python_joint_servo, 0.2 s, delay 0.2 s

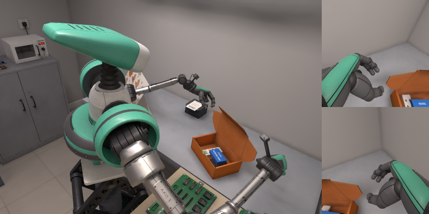R joints 27 56 -19 95 72 -45 42, 588 -286 203, 23 67 -71, 96 -28 4, 36, tips 15 21 124, 24 72 125, 6 73 125, -10 41 65, -21 39 60. L joints 36 36 -23 94 57 -57 45, 605 155 203, 10 -69 -72, -99 -15 0, 36, tips 15 -22 124, 24 -72 125, 6 -72 125, -10 -40 66, -21 -39 60. Torso joints 321. Base. Camera -92 -680 843, 36 77 -54, 92 -39 5
right.servo_j([0.476, 0.979, -0.332, 1.664, 1.262, -0.779, 0.734])
right.gripper.move(0.036)
right.move_thumb(0.015, 0.021, 0.124)
right.move_index(0.024, 0.072, 0.125)
right.move_middle(0.006, 0.073, 0.125)
right.move_ring(-0.010, 0.041, 0.065)
right.move_little(-0.021, 0.039, 0.060)
left.servo_j([0.636, 0.624, -0.400, 1.634, 0.993, -1.001, 0.784])
left.gripper.move(0.036)
left.move_thumb(0.015, -0.022, 0.124)
left.move_index(0.024, -0.072, 0.125)
left.move_middle(0.006, -0.072, 0.125)
left.move_ring(-0.010, -0.040, 0.066)
left.move_little(-0.021, -0.039, 0.060)
torso.move(0.321)
base.move(0.000, 0.000, 0.000)

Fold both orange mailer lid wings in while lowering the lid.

right.servo_j([0.545, 0.941, -0.363, 1.582, 1.338, -0.834, 0.628])
right.gripper.move(0.037)
right.move_index(0.024, 0.073, 0.126)
right.move_middle(0.006, 0.072, 0.125)
left.servo_j([0.637, 0.623, -0.401, 1.632, 0.994, -1.000, 0.782])
left.move_thumb(0.015, -0.021, 0.124)
left.move_middle(0.006, -0.073, 0.125)
left.move_ring(-0.010, -0.040, 0.067)
left.move_little(-0.020, -0.039, 0.059)
